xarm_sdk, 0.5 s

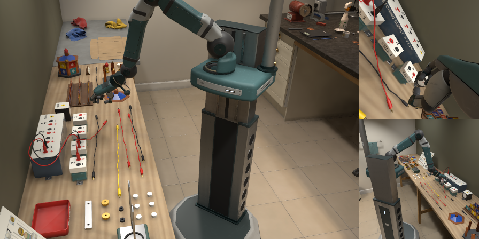R 292 -498 145, -15 -32 -93, 72 -68 12, 10, tips 17 29 106, 18 65 108, 7 43 74. Base. Camera 1353 645 947, -72 -47 -50, -55 83 1
arm.set_servo_cartesian([291.8, -498.1, 145.4, 173.0, 19.7, 44.4])
arm.set_gripper_position(91)
arm.move_thumb(17.4, 29.0, 106.5)
arm.move_index(17.6, 65.3, 107.9)
arm.move_middle(6.5, 43.2, 73.8)
base.move(0.0, 0.0, 0.0)

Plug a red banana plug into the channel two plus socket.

arm.set_servo_cartesian([241.7, -544.3, 48.5, 179.1, 23.6, 46.5])
arm.set_gripper_position(90)
arm.move_thumb(17.4, 29.2, 107.2)
arm.move_index(17.7, 64.4, 107.9)
arm.move_middle(6.5, 43.2, 74.0)
base.move(-0.1, 0.0, 0.0)
